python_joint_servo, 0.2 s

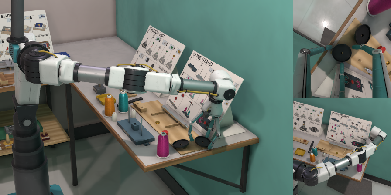R joints 96 40 -111 32 -65 88 70, 682 -407 24, -14 16 -98, -16 97 18, 78, tips 0 -46 200, 39 23 200, -39 23 199. Torso joints 272. Base. Camera -213 -1968 1037, 34 84 -41, 93 -38 0
arm.servo_j([1.670, 0.695, -1.938, 0.563, -1.128, 1.535, 1.215])
arm.gripper.move(0.078)
arm.move_thumb(0.000, -0.046, 0.200)
arm.move_index(0.039, 0.023, 0.200)
arm.move_middle(-0.039, 0.023, 0.199)
torso.move(0.272)
base.move(0.000, 0.000, 0.000)

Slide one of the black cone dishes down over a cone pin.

arm.gripper.move(0.064)
arm.move_thumb(0.000, -0.036, 0.200)
arm.move_index(0.035, 0.020, 0.200)
arm.move_middle(-0.030, 0.018, 0.199)
